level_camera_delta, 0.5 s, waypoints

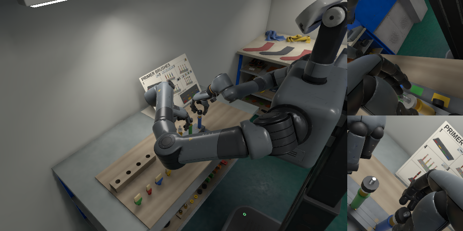R 96 716 917, 0 100 1, -85 0 53, 34, tips 17 22 123, 26 72 124, 6 72 124, -13 40 67. L -8 724 801, 0 100 0, -98 0 -19, 34, tips 17 -21 124, 26 -72 125, 6 -72 125, -13 -40 67. Camera 875, -4 63 78, 100 6 0

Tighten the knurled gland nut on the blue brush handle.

R500501501499377499500t500500500i500500500m500500500r500500500 L499501500501387499501t500501500i500500500m500500500r500501500
